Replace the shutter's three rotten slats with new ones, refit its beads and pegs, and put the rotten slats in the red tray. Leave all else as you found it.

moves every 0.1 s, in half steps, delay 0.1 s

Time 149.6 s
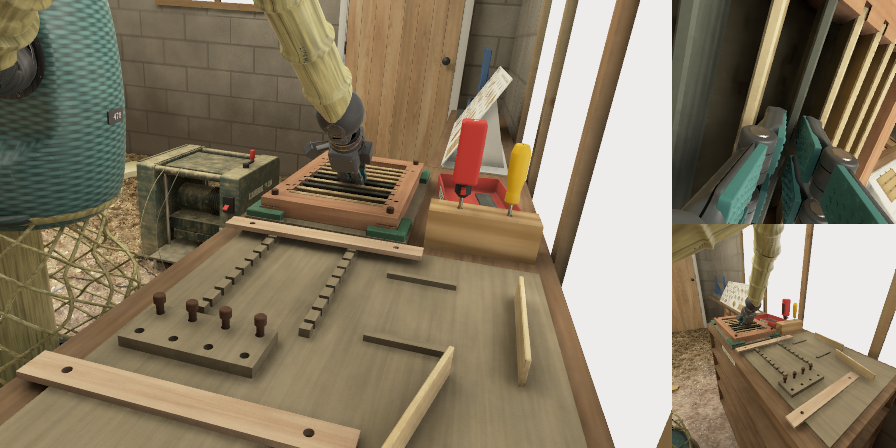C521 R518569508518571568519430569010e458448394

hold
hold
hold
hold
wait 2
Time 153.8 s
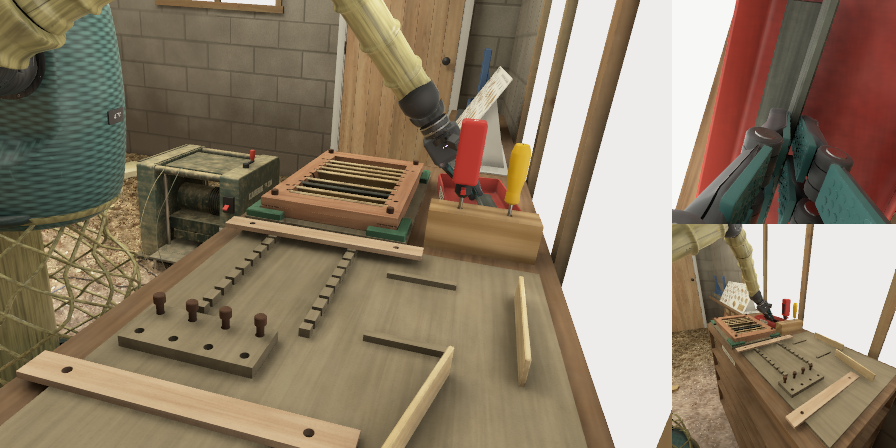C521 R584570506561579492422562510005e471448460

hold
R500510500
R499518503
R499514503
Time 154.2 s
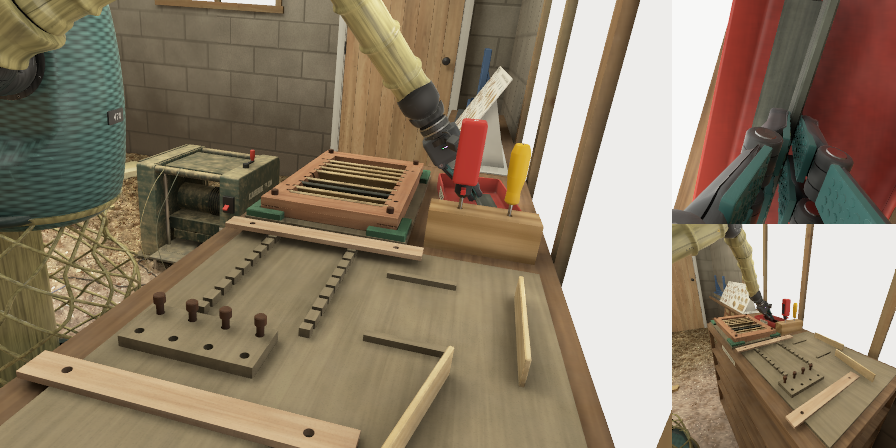C521 R584571507561579492422561510005e471448460

R499504503500500500514
hold
hold
R500500500
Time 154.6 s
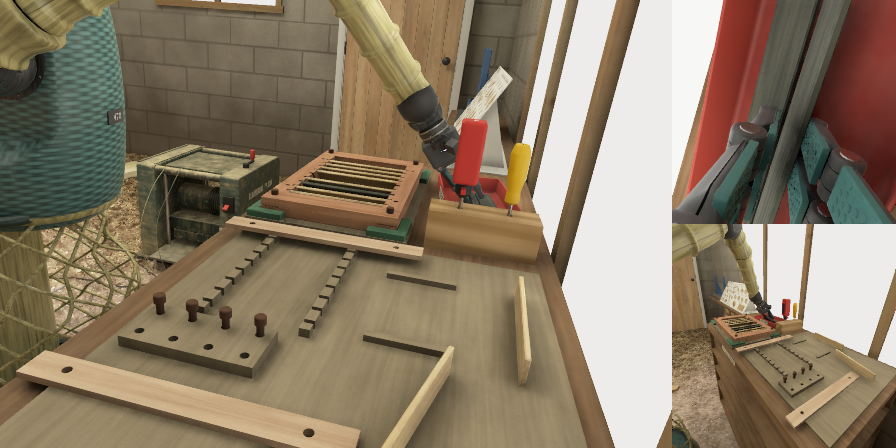C521 R584572507561579492422561510020e472449461

hold
hold
R487480501
R473458503500500500510
R447436503501500502500e464440483
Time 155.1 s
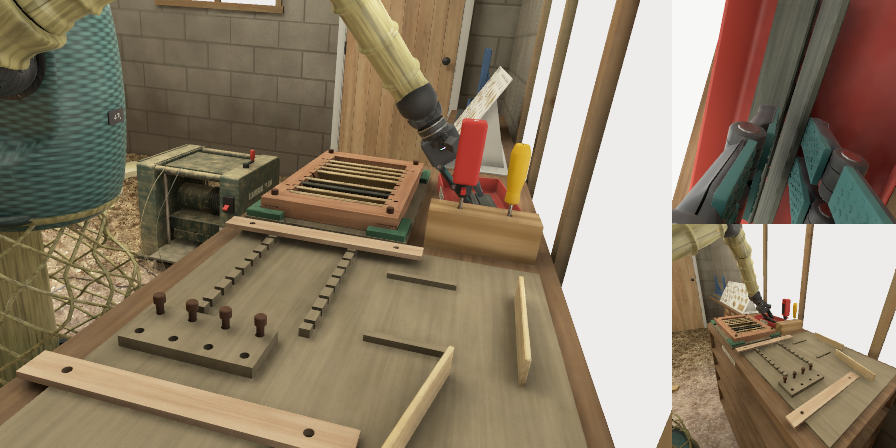C521 R582570507561579492422561510020e471448461

R428426499501500506500e453426468
R414422483501502508500e445420450
R408426468503502512500
R408438449504504514500
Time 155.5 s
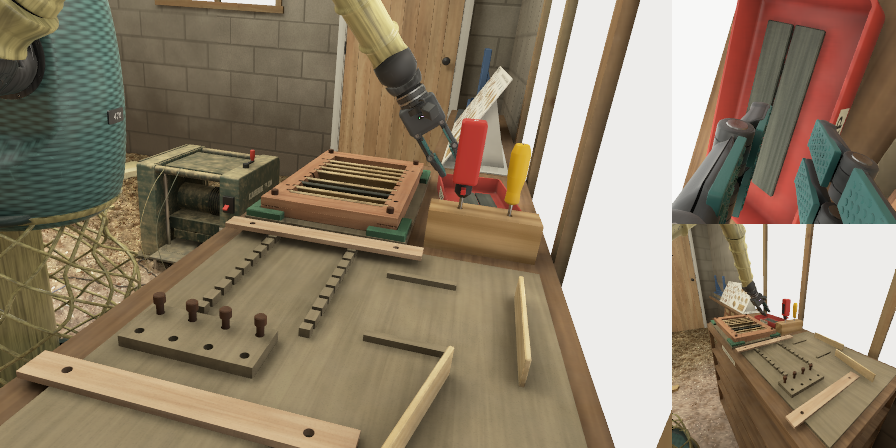C521 R566554505558581492420558512030e461432455

R412450429505504515500
R420468412504504518500e454464385
R429484398504504518500e461482375
R442502388505504517500e467496375
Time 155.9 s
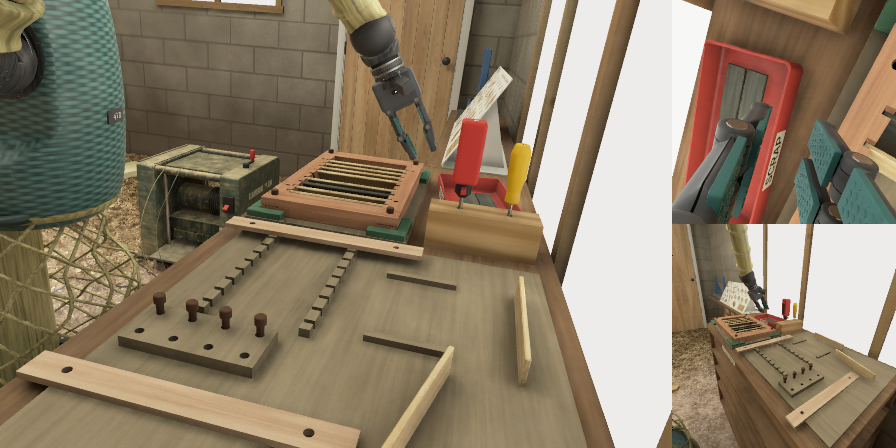C521 R548544489549587493414549515030e449420436

R452510384504504518500e472510375
R462514382504504520500
R473516377504504520500
R486516373504504518500e479540382
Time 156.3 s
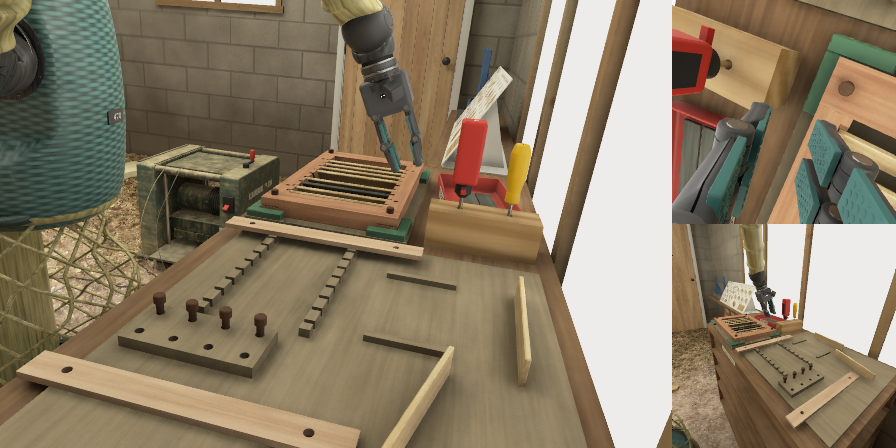C521 R538546464537593495409537520030e442421409

R498516374504504518500e484550389
R511516375504504518500e488554403
R521516378502506519500e495558417
R531514382502506519500
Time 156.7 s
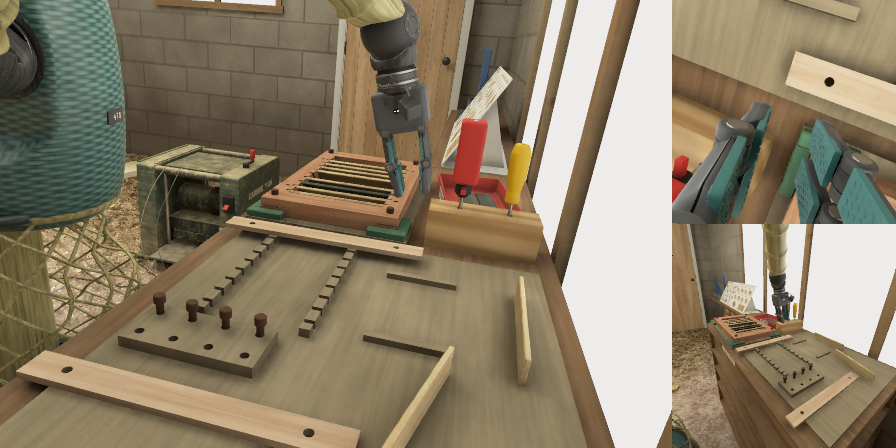C521 R539549436524597497406524523030e438430385

R541514384503504516500
R549512387502504514500
R554512389502504514500e525558472
R556514393501504513500e531558480
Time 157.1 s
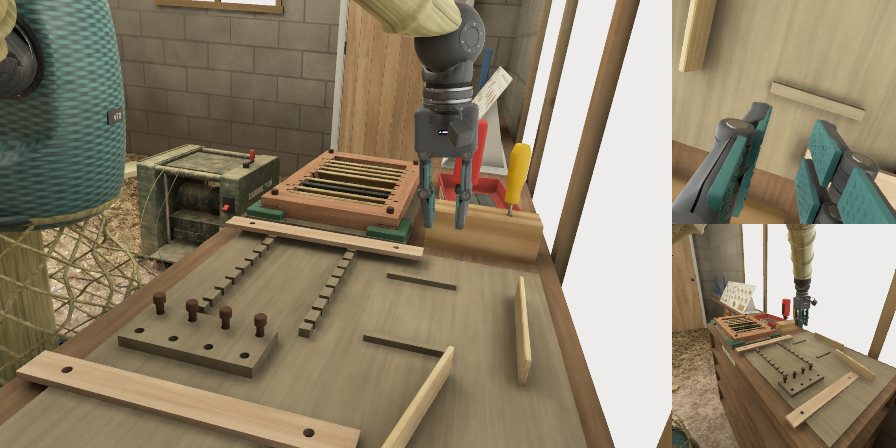C521 R549552411512599499404512527030e439443373

R558516392501504513500e536560489
R557518395500504511500e540560496
R552520403500502509500e540558502
R544526422498502505500e535552505
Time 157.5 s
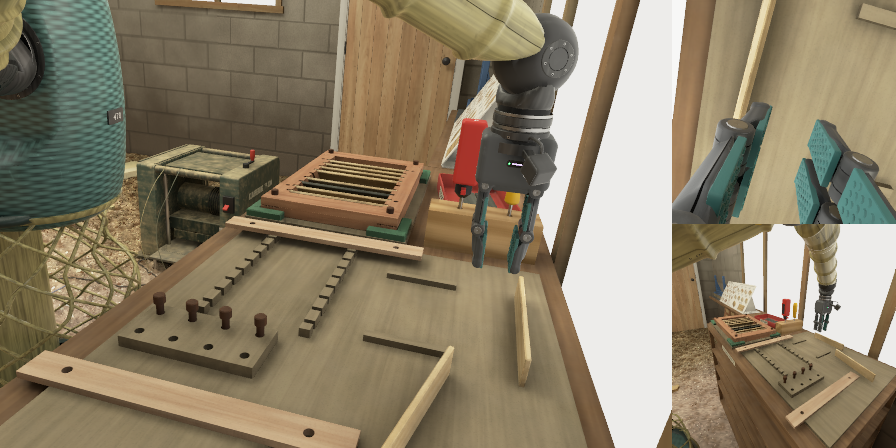C521 R561556388502600500404502530030e447457369

R534530444
R520520470497500499500
hold
hold
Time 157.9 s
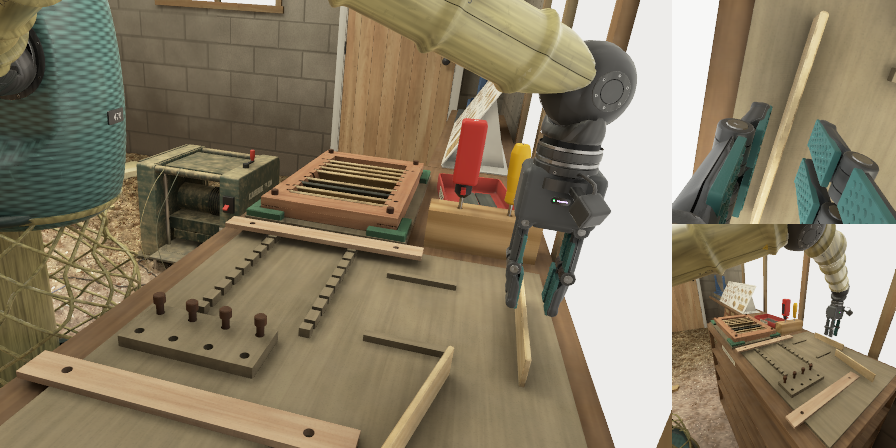C521 R567561377499600500405499530030e453466370

hold
hold
hold
R501514508500500500492
